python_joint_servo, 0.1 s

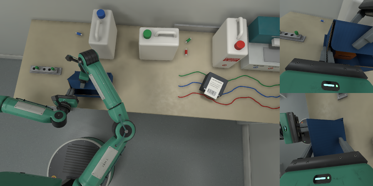R joints 85 29 -67 68 -75 105 -46, 677 -156 966, -26 36 -89, 96 6 -26, 86. L joints 95 5 -103 104 -149 94 106, 626 -83 927, 89 5 -46, 5 -100 -1, 3. Torso joints 519. Base. Camera 454 -518 1883, 20 4 -98, 13 -99 -2
right.servo_j([1.477, 0.499, -1.169, 1.185, -1.312, 1.827, -0.812])
right.gripper.move(0.086)
left.servo_j([1.658, 0.090, -1.796, 1.820, -2.602, 1.638, 1.855])
left.gripper.move(0.003)
torso.move(0.519)
base.move(0.000, 0.000, 0.000)

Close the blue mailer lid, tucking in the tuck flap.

right.servo_j([1.476, 0.501, -1.169, 1.189, -1.319, 1.819, -0.816])
right.gripper.move(0.083)
left.servo_j([1.659, 0.090, -1.798, 1.823, -2.607, 1.638, 1.858])
left.gripper.move(0.005)
